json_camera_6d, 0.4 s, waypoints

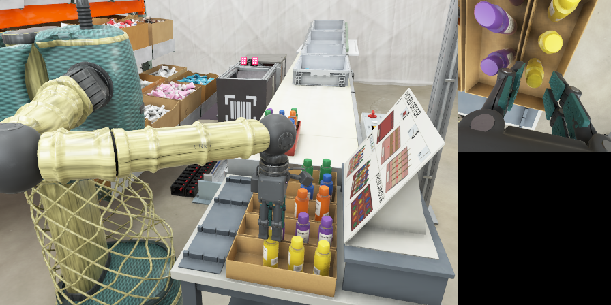R 101 173 845, 2 91 41, -26 40 -88, 42. Base. Camera 631, -2 -91 -41
{"arm": {"position": [0.101, 0.173, 0.845], "rotation": [0.964, 0.091, -0.249, -0.264, 0.404, -0.876], "gripper": 0.042}, "base": [0.000, 0.000, 0.000]}

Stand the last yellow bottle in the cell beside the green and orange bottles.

{"arm": {"position": [0.102, 0.191, 0.854], "rotation": [0.964, 0.091, -0.250, -0.266, 0.403, -0.876], "gripper": 0.042}, "base": [0.000, 0.000, 0.000]}
